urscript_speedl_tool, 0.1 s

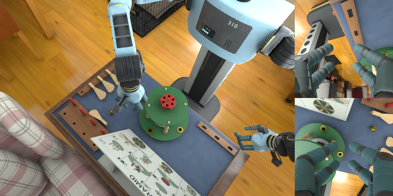R -39 658 296, 1 100 -1, -90 1 43, 18, tips 18 -17 131, 19 17 131, -19 16 131, -19 -16 131. L 394 737 198, -19 90 39, -90 0 -45, 33, tips 19 24 131, 19 -25 131, -19 -25 131, -19 24 131. Base. Camera 884, 2 90 44, 100 -3 0

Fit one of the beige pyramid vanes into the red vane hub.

speedl(in_tool([0.069, 0.063, 0.072, 0.02, -0.04, 1.27]), a=5) # right
rq_move(211) # right
set_thumb([0.000, 0.000, 0.000]) # right
set_index([0.000, 0.000, 0.000]) # right
set_middle([0.000, 0.000, 0.000]) # right
set_ring([0.000, 0.000, 0.000]) # right
speedl(in_tool([0.000, 0.000, 0.000, 0.00, 0.00, 0.00]), a=5) # left
rq_move(178) # left
set_thumb([0.000, 0.000, 0.000]) # left
set_index([0.000, 0.000, 0.000]) # left
set_middle([0.000, 0.000, 0.000]) # left
set_ring([0.000, 0.000, 0.000]) # left
set_base([0.000, 0.000, 0.00])
